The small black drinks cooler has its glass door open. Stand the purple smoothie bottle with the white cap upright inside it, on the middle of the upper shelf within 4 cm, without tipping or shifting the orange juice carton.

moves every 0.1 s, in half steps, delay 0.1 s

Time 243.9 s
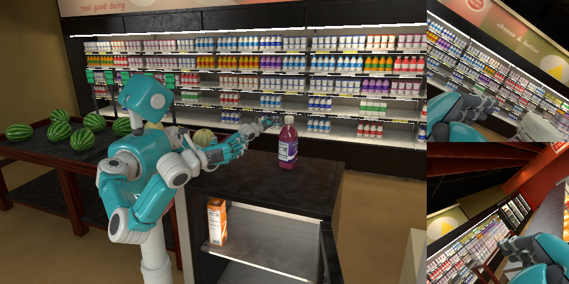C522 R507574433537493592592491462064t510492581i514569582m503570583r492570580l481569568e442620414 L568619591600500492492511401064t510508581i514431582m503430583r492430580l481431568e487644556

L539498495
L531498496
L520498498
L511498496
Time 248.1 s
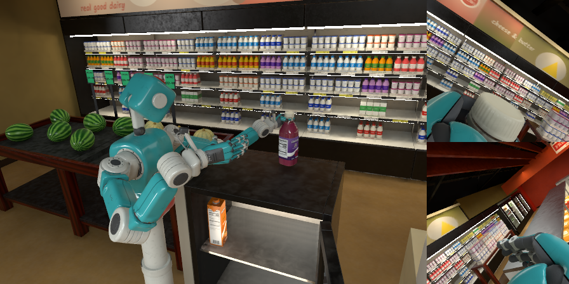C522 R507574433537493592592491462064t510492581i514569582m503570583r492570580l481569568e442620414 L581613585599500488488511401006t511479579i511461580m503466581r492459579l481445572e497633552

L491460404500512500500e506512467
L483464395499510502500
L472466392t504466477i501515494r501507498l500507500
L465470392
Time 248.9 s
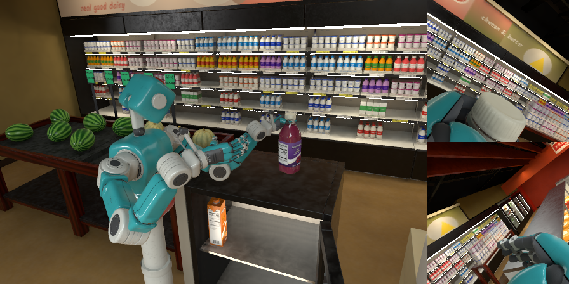C522 R507574433537493592592491462064t510492581i514569582m503570583r492570580l481569568e442620414 L572602542598500483483510402006t511480579i514462580m503467581r493459579l484447571e496642533

L442496399500492500500i500513495m500511494l497507501e485512461
L441502401500492500500e489508479
L439510402502494501500e494506485
L440518405502494501500t504465478i502515494e495504486
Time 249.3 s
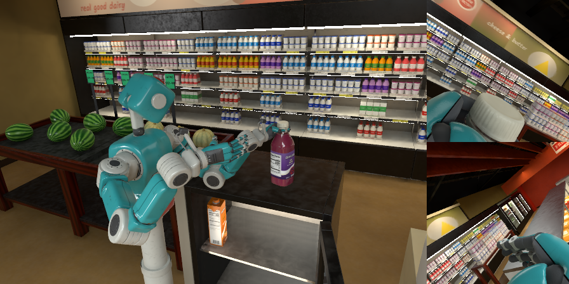C522 R507574433537492592592491462064t510492581i514569582m503570583r492570580l481569568e442620414 L560603522599500488488510401006t511480579i511462580m503467581r492461579l481449572e493646524

L440528408e497500488
L442540415500496500500e496500492
L445556424t504464477i501513495m500510494l499506500e489508489
L448572439i500511495r500507497e474522485
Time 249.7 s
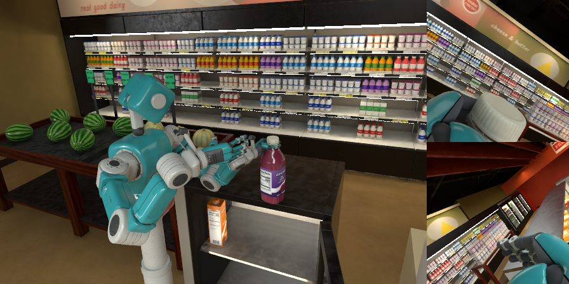C522 R506574432537492592592491462064t510492581i514569582m503570583r492570580l481569568e442620414 L548611503600500491491510401006t511481579i513462580m503468581r492460579l483448572e491647522

L454586459502498501500i501512495e463532489
L462586481502494501500i502514493e464530497
L473576499502492501500e468524503
L483558509502492501500e472518501
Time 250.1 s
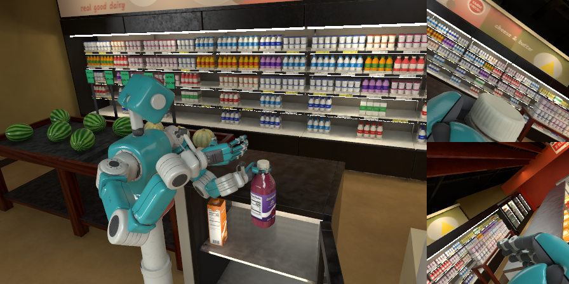C522 R506574432537492592592491462064t510492581i514569582m503570583r492570580l481569568e442620414 L540629495600500494494510401006t511481579i512463579m503468581r492461579l482449571e484653521

L489538511502494501500i500510497m500509495r501508497
L493518509500496500500
hold
Lt504465478i501514494r500508496l498506501
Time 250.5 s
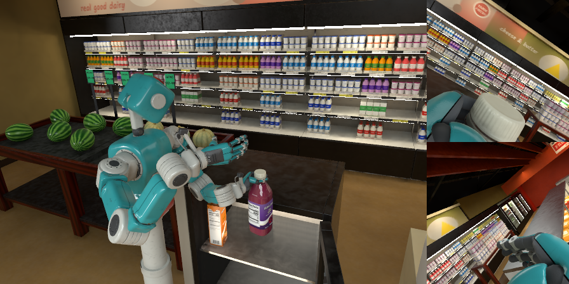C522 R506574432537492592592491462064t510492581i514569582m503570583r492570580l481569568e442620414 L538636497600499498498511401006t510480579i511462580m503467581r492461579l482448571e479656522

hold
L498496503
Li500511496
R496504505 L498500503i500509497l497506500
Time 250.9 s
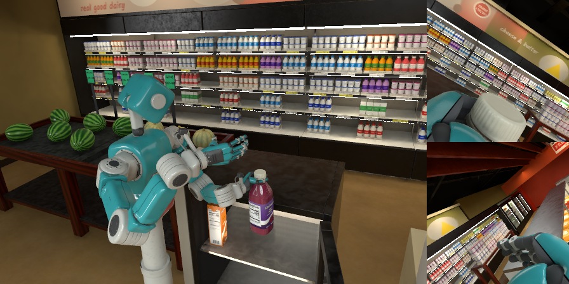C522 R506574432537492592592491462064t510492581i514569582m503570583r492570580l481569568e442620414 L538636496600499498498511401006t510481579i514463579m503468581r492461579l483447572e479656522

R498512503e504510501 L498508503e497512488
R496520502e504520501 L498518503e492526484
R496528502e506528502 L496526502i500511496e492534484
R496536502e506536502 L497532500e494538485
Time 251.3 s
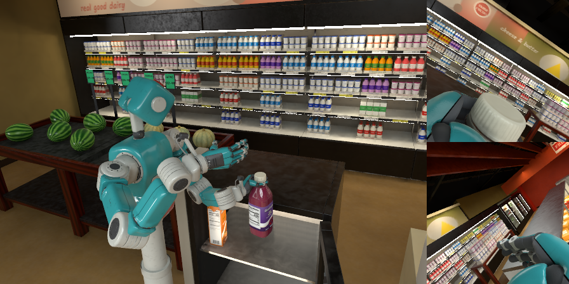C522 R506577432537492592592491462064t510492581i514569582m503570583r492570580l481569568e442622414 L538640497600500498498511401006t510481579i513462580m503468581r492461579l483448571e478659521

R496544505e504544501 L499540502500500503500e493542487
R496552505e502548501 L498548503e493544489
R496550505e503546502 L498546503e495544491
R496544505e506544502 L498542503e497542490
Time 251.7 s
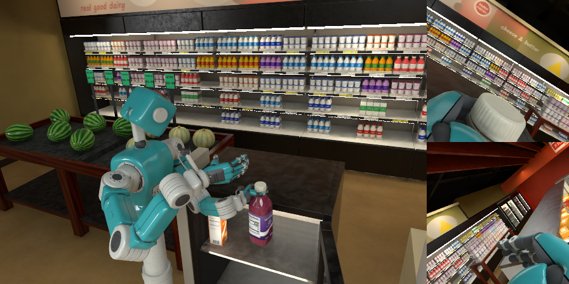C522 R506587432537492592592491462064t510492581i514569582m503570583r492570580l481569568e441631414 L538650496600500498498511401006t510481579i513462580m503468581r492461579l483448571e475669519

R496540502e506542502 L498540503e499542492
R496542502e506542502 L496538502e499542492
R498542503e506542502 L496538502i500512495m500508495r501509495l496506501e499542492
R496540505e506540502 L498536503e500540490
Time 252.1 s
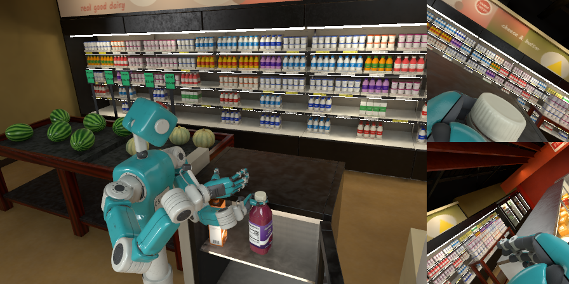C522 R506597432537492592592491462064t510492581i514569582m503570583r492570580l481569568e441640413 L538659496600500498498511401006t510481579i513462580m503468581r492461579l483448571e474678518

R496540505e506542502 L498538503e502540491
R498540503e506542502 L498538503t504465479i502514494m500507496l498506500e502540491
R498540503e507540501 L498536503e502540491
R496542502e504542501 L498538503e502540491
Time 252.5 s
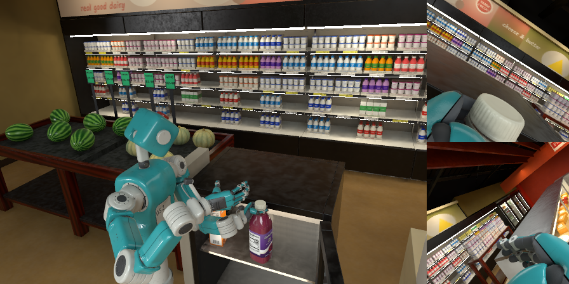C522 R507605432537492592592491462064t510492581i514569582m503570583r492570580l481569568e441649413 L538668496600500498498511401006t510481579i512462580m504468581r492461578l481449571e473688518

R495540504e506542502 L498538503i501512495m499508496l499506500e502540491
R496538505e507540501 L498536503e502540491
R498540503e507542501 L496538502t504464478i500510496e502540491
R498540503e507542501 L499538502i499509497m500506497r500508496e503540492
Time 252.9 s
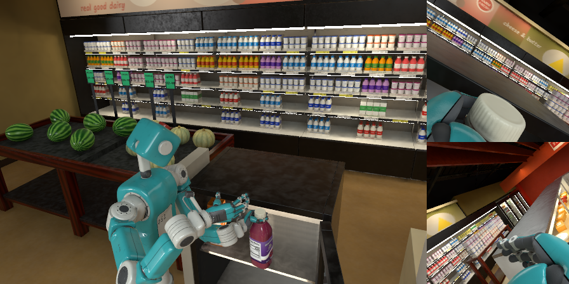C522 R506614432537492592592491462064t510492581i514569582m503570583r492570580l481569568e441658413 L538677497600500498498511401006t509481579i516462580m504469580r492461578l482448571e472697517

R498542503e506542502 L499540502e502540491
R496542505e504542501 L496540502t507465479i500515494m500505498e501540493
R495540504e506542499 L496536502m501503499l501506500e501540493
R496538505e507540501 L498534503e503540492
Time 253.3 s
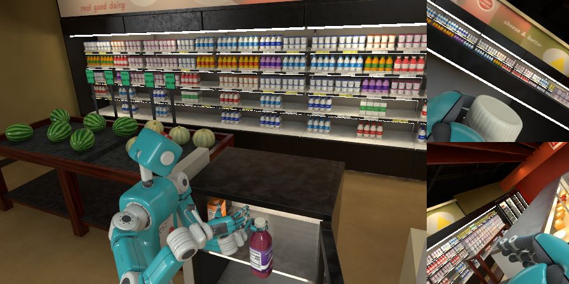C522 R506623432537492592592491462064t510492581i514569582m503570583r492570580l481569568e441667413 L538686496600500498498511401007t508481579i515460581m502468581r492462578l480449571e471706516

R498540503e507542501 L499538504i498513495m502504498e502540491
R498540503e507542501 L498538503e501540493
R498540503e506542499 L498536503i499514495m501506497e502540491
R498540503e506542499 L499536502i502517493m500507496e502540491
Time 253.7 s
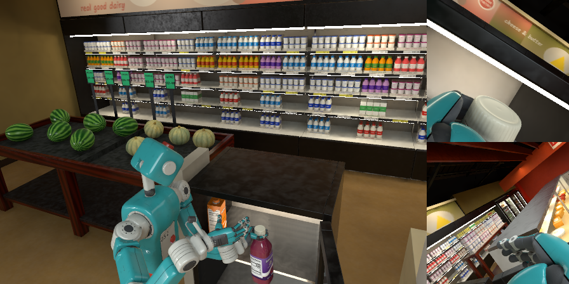C522 R506632432537492592592491462064t510492581i514569582m503570583r492570580l481569568e441676412 L538694497600500498498511401006t509480579i511460580m503468581r492462578l480451571e471715516

R498542503e506544499 L499538502i502518492m500509493e502540491
R496540505e506542499 L498538503e501540493
R496536505e507540501 L498534503i501516493e502540491
R496528502e510534500 L498526503t506465478i500515494m500506496e503540490
